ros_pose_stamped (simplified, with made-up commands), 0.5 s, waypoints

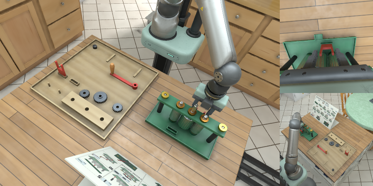R 437 386 96, 0 0 -100, -1 100 0, 51. Base. Camera 924 331 718, -54 -25 -81, -54 84 10
pose: {position: {x: 0.4373, y: 0.3855, z: 0.0963}, orientation: {x: -0.006, y: 1.000, z: 0.000, w: 0.001}}
gripper: {position: 0.0512}
base: {forward: 0.0000, left: 0.0000, turn_left: 0.000}

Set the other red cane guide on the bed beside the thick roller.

pose: {position: {x: 0.4497, y: 0.3355, z: 0.1924}, orientation: {x: 0.119, y: 0.993, z: 0.002, w: 0.003}}
